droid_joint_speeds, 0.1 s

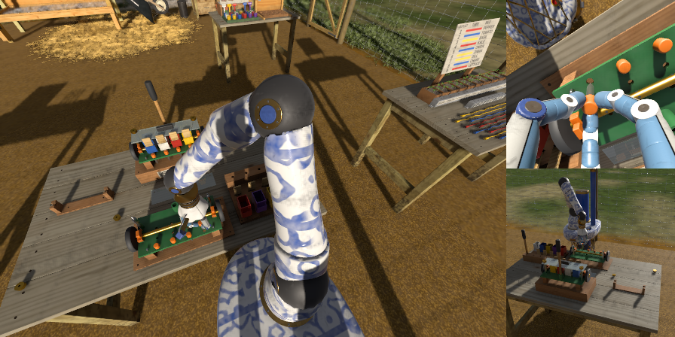R joints 12 27 52 128 -34 40 34, 355 188 133, 0 0 -100, 87 49 0, 12, tips 0 -14 146, 12 6 146, -12 7 146. Torso joints 585. Base. Camera 12 123 785, 60 -23 -77, -36 -93 0

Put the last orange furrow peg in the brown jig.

[-0.18, 0.14, -0.21, 0.04, -0.21, -0.16, 0.17, 1.00, 0.000, 0.000, 0.000, 0.000, 0.000, 0.000, 0.000, 0.000, 0.000, 0.000, 0.000, 0.000, 0.00]
